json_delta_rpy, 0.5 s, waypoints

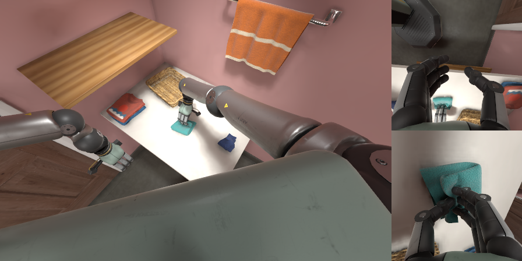R 601 -56 38, -24 25 -94, -66 67 35, 3, tips 0 -14 144, 23 0 145, 0 6 148, -23 -4 145. L 382 270 166, 1 0 -100, 73 68 0, 30, tips 0 24 145, 23 -23 146, 0 -23 147, -23 -23 147. Base. Camera 119 -13 798, 47 -12 -88, -24 -97 0

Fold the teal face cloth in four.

{"right": {"position": {"x": 4.4, "y": -4.8, "z": 0.3}, "rotation": {"roll": -1.7, "pitch": -1.0, "yaw": 0.1}, "grip": 0.19, "thumb": {"thumb_x": 0.0, "thumb_y": -7.3, "thumb_z": 1.6}, "index": {"index_x": 0.0, "index_y": 20.7, "index_z": 2.3}, "middle": {"middle_x": 0.0, "middle_y": 14.5, "middle_z": -1.9}, "ring": {"ring_x": 0.0, "ring_y": 24.3, "ring_z": 2.0}}, "left": {"position": {"x": 0.2, "y": -0.1, "z": 0.0}, "thumb": {"thumb_x": 0.0, "thumb_y": 0.2, "thumb_z": 0.0}, "index": {"index_x": 0.0, "index_y": 0.6, "index_z": -0.1}, "middle": {"middle_x": 0.0, "middle_y": 0.4, "middle_z": -0.1}, "ring": {"ring_x": 0.0, "ring_y": 0.4, "ring_z": -0.1}}, "base": {"forward": 0.0, "left": 0.1, "turn_left": 0.0}}
